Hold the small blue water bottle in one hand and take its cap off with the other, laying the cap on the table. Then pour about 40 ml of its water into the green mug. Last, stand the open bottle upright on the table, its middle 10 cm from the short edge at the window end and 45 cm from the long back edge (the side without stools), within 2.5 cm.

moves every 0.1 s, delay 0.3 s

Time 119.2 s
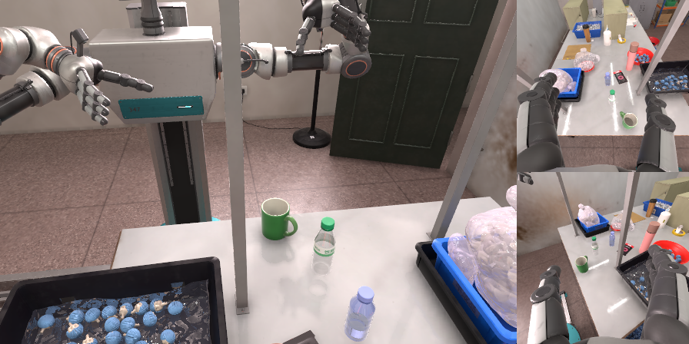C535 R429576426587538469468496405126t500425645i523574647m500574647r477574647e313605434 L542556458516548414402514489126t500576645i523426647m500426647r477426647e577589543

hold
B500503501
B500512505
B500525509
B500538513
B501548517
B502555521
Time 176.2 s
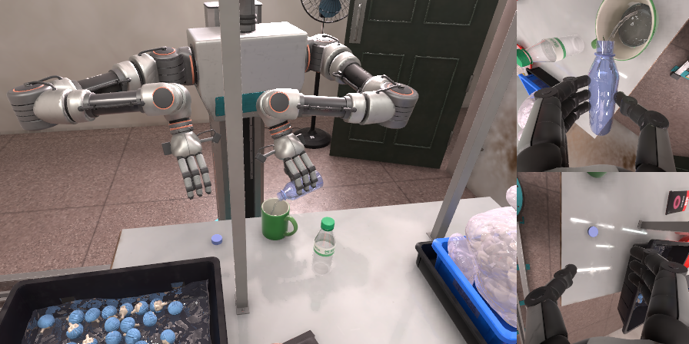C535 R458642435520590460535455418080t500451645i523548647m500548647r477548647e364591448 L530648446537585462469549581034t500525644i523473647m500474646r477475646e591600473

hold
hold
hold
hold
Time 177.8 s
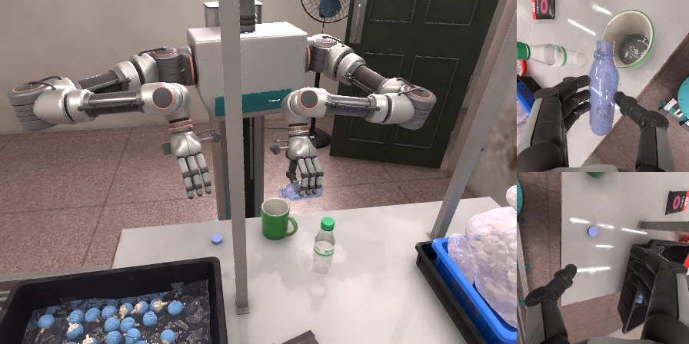C535 R458642435520589460535455418080t500451645i523548647m500548647r477548647e364591448 L531652447505583445450550571034t500525644i523473647m500474646r477475646e611607486

L522499500487494518500
L528503499486492517500
L533507497486490515500
L535509497486489513500
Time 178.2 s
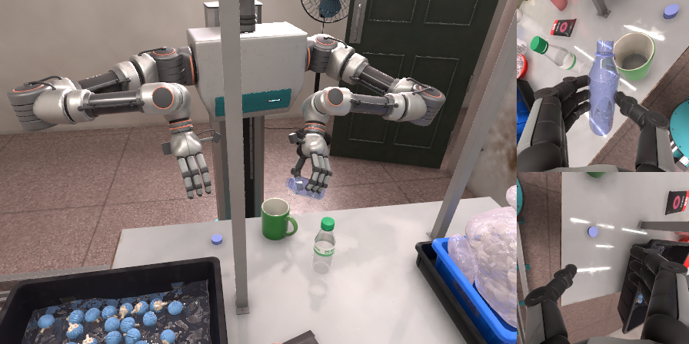C535 R458642435520589460535455418080t500451645i523548647m500548647r477548647e364591448 L535650447484571431435545562034t500525644i523473647m500474646r477475646e626613504

L526507498489492510500e510516545
L516504498493495507500e502522535
L509503498495497505500e493537534
L510503499495496504500e484550541
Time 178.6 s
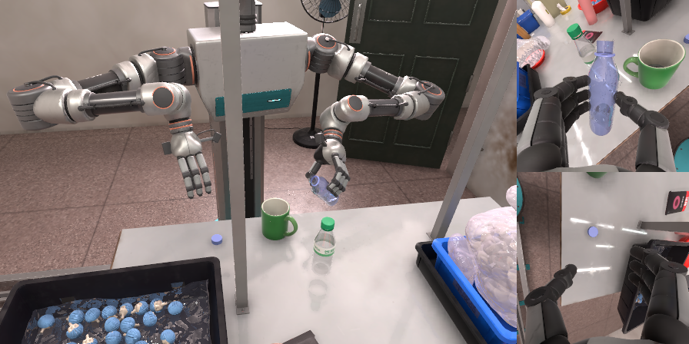C535 R458642435520589460535455418080t500451645i523548647m500548647r477548647e364591448 L548652446481551416418539542034t500525643i523473647m500474646r477475646e636619528

L513504499495495504500e479550544
L515504499495495504500e477543542
L518505498493494506500e469546546
L523507497491492509500e460548553
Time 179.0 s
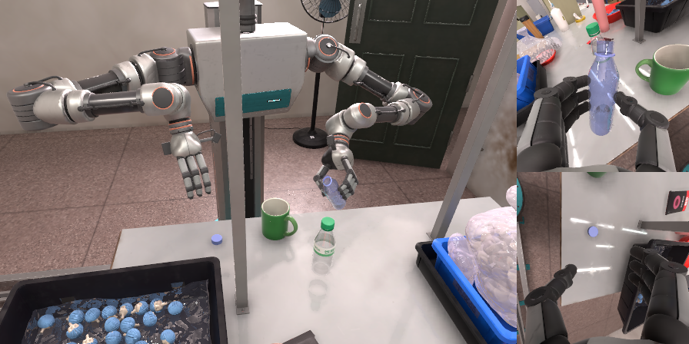C535 R458642435520589460535455418080t500451645i523548647m500548647r477548647e364591448 L553653445482542411413535534034t500525643i523473647m500474646r477475646e634634544

L528508497489490510500e454543552
L532509496487489511500e450537547
L535511495486488513500e448533540
L534513496487488513500e448529530
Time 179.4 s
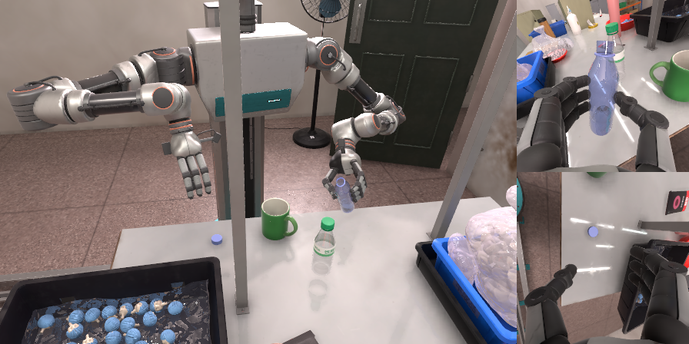C535 R458642435520589460535455418080t500451645i523548647m500548647r477548647e364591448 L561655445486532406407529524034t500525643i523473647m500474646r477475646e621653564

L530514496488489512500e451525520
L523518497490491509500e460519512
L515521498493494506500e470513507
L507521499496497504500
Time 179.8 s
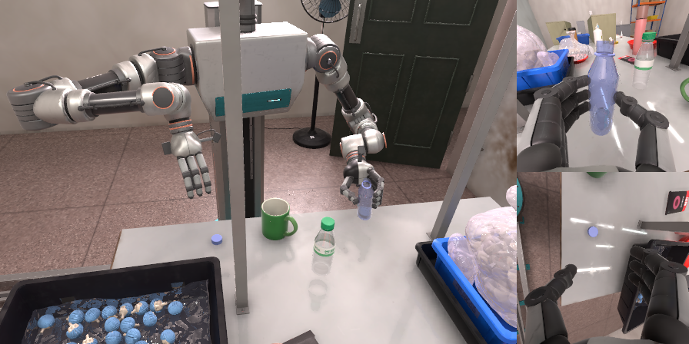C535 R458642435520589460535455418080t500451645i523548647m500548647r477548647e364591448 L576658443498512401401514504034t500525643i523473647m500474646r477475646e601666580

L503518499
L500513499500499500500
L500507500500499500500
L500503500
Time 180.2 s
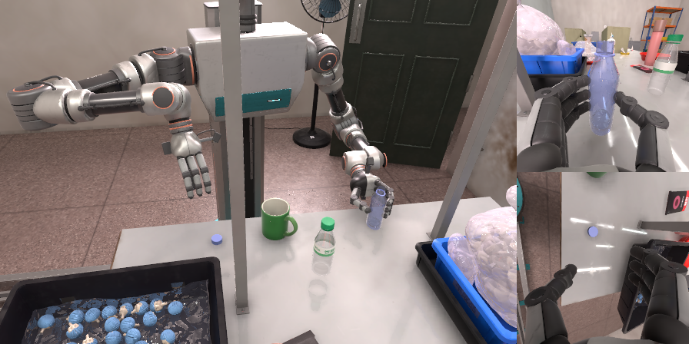C535 R458642435520589460535455418080t500451645i523548647m500548647r477548647e364591448 L584666442506502400400504494034t500525643i523473647m500474646r477475646e589671584

hold
hold
L499502500t500476490i500516495m500515496r500514496e496502500
L499501500t500491498i500506499m500505499r500505499e496502500
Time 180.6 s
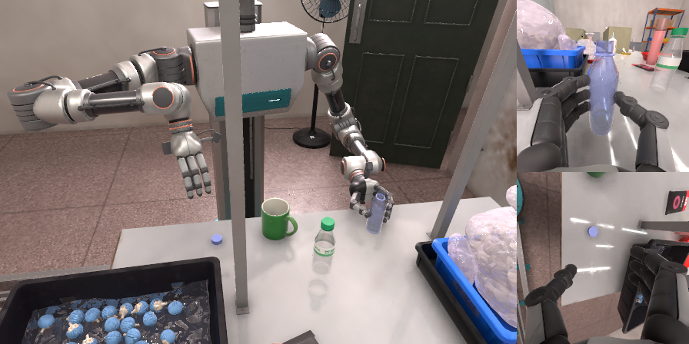C535 R458642435520589460535455418080t500451645i523548647m500548647r477548647e364591448 L584669442507501400400504493034t500525643i523473647m500474646r477475646e588672584

Lt500501500i500499500m500499500r500499500e498501500
Lt500501500i500499500m500499500r500499500
Lt500501500i500499500m500499500r500499500
Lt500501500i500499500m500499500r500498500e498501499
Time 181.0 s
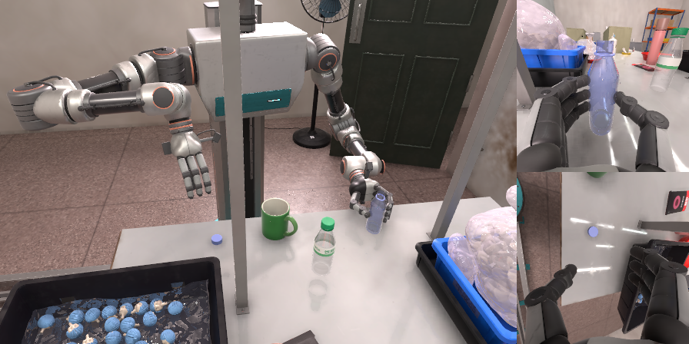C535 R458642435520589460535455418080t500451645i523548647m500548647r477548647e364591448 L584669442507501400400504493035t500526643i523473647m500473646r477474646e587672584

Lt500505500i500495500m500495500r500495500
L500500500t500512500i500489499m500488500r500488500
L500499502t500521500i500483499m500482500r500483500
L500497506t500521500i500482499m500481500r500481500e496499505
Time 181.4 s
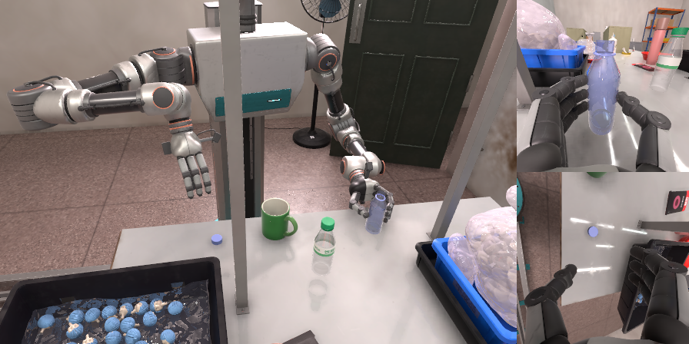C535 R458642435520589460535455418080t500451645i523548647m500548647r477548647e364591448 L584670442507501400400504493041t500529644i523470647m500470646r477471646e586672584

L499495511t500517501i500486500m500486500r500485500e495498511
L499492516e496496516
L499489521e497493521
L499486525t500502500e497491524
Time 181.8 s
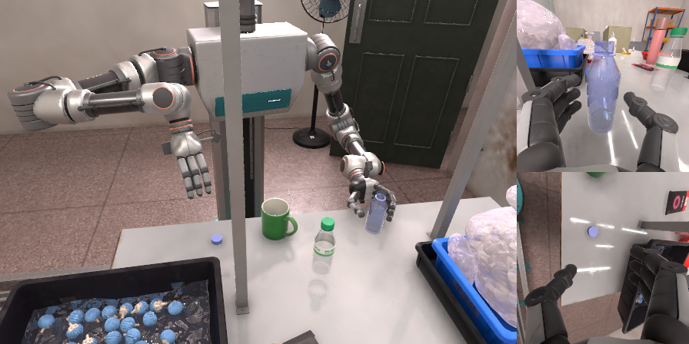C535 R458642435520589460535455418080t500451645i523548647m500548647r477548647e364591448 L584669443507502400400504493072t500545645i523455647m500455647r477456647e585672585

L499482527
L499478527
L499477525
L499480521
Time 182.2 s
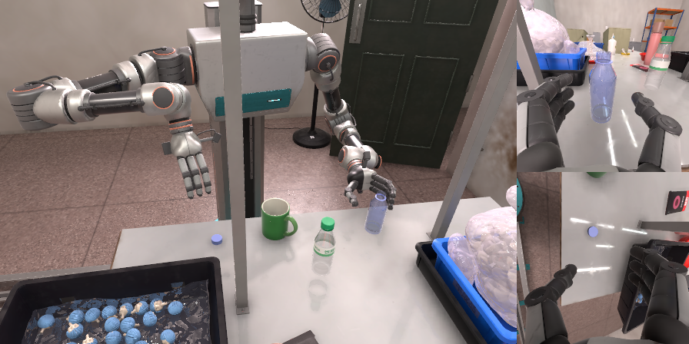C535 R458642435520589460535455418080t500451645i523548647m500548647r477548647e364591448 L583665452507502400400504493089t500554645i523447647m500448647r477447646e583669594

L499485515
L499491510
L500495505
L500499501
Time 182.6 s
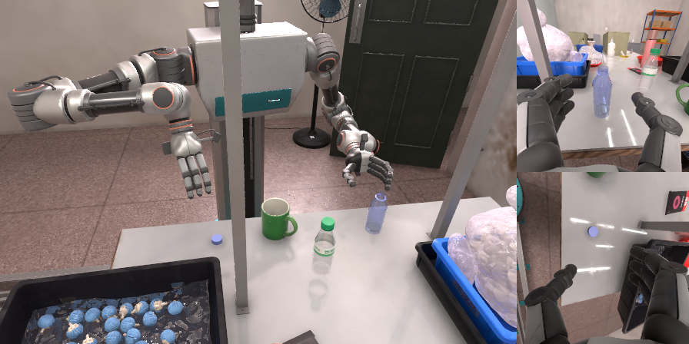C535 R458642435520589460535455418080t500451645i523548647m500548647r477548647e364591448 L583655463507502400400504493089t500554645i523447647m500448647r477447646e581665604

hold
hold
hold
hold
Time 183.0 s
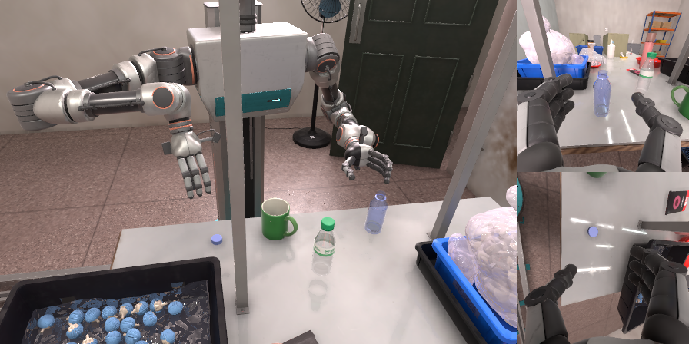C535 R458642435520589460535455418080t500451645i523548647m500548647r477548647e364591448 L582653466507502400400504493089t500554645i523447647m500448647r477447646e581663607

hold
hold
hold
hold
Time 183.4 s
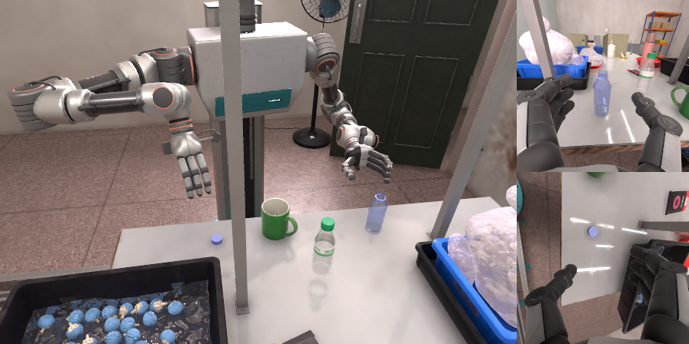C535 R458642435520589460535455418080t500451645i523548647m500548647r477548647e364591448 L582653466507501400400504493089t500554645i523447647m500448647r477447646e581663607

hold
hold
hold
hold
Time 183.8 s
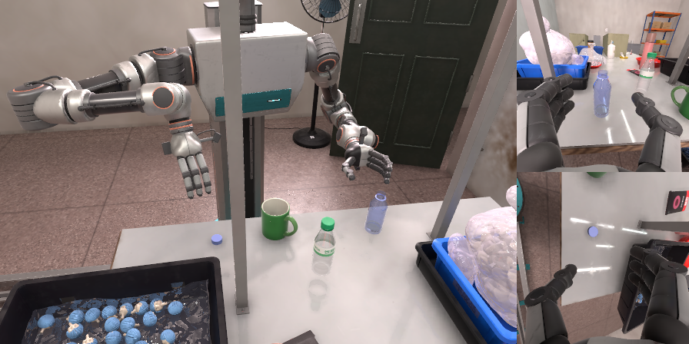C535 R458642435520589460535455418080t500451645i523548647m500548647r477548647e364591448 L582653466507501400400504493089t500554645i523447647m500448647r477447646e581663607

hold
hold
hold
hold
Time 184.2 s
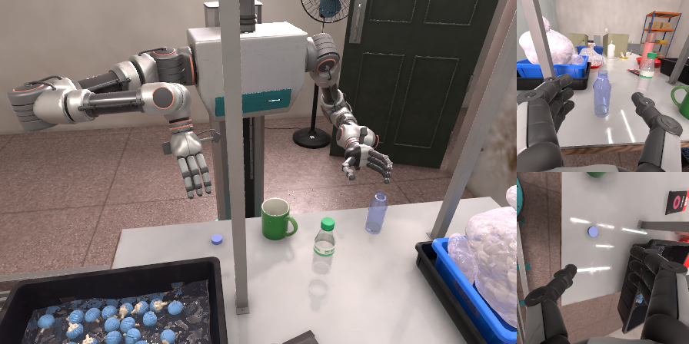C535 R458642435520589460535455418080t500451645i523548647m500548647r477548647e364591448 L582653466507501400400504493089t500554645i523447647m500448647r477447646e581663607

hold
hold
hold
hold
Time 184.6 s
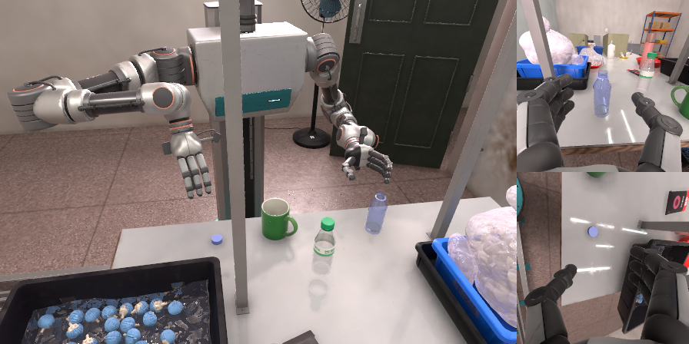C535 R458642435520589460535455418080t500451645i523548647m500548647r477548647e364591448 L582653466507501400400504493089t500554645i523447647m500448647r477447646e581663607

done
